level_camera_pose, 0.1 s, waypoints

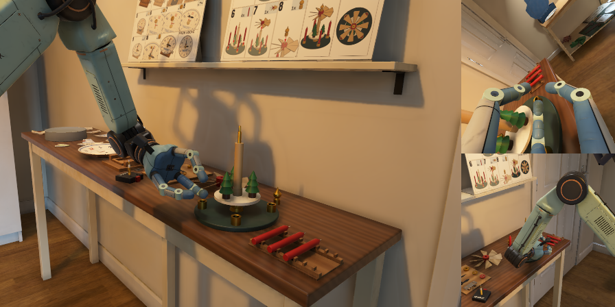R -59 219 651, 72 26 -64, -34 94 0, 29, tips 0 -23 147, 20 11 146, -19 11 146. Base. Camera 305, 1 22 98, 100 -4 0
R485555413572526436466594500029t500500500i500500500m500500500 B500500500

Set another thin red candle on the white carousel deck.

R486555406560531426482595525028t500500499m501500500
